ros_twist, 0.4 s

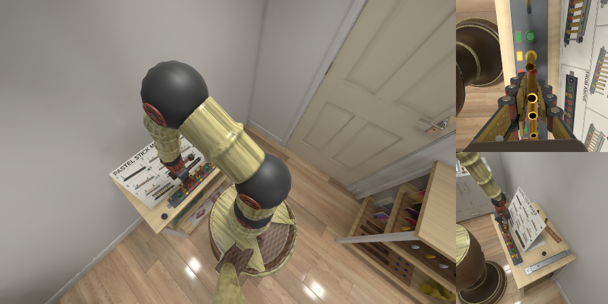R 402 58 902, 0 0 -100, 100 1 0, 14. Base. Camera 21 142 1755, 34 -38 -86, -75 -67 0

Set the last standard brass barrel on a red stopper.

twist: {linear: {x: 0.001, y: -0.001, z: -0.041}, angular: {x: 0.00, y: 0.00, z: 0.00}}
gripper: {position: 0.000}
cmd_vel: {linear: {x: 0.000, y: 0.000}, angular: {z: 0.000}}
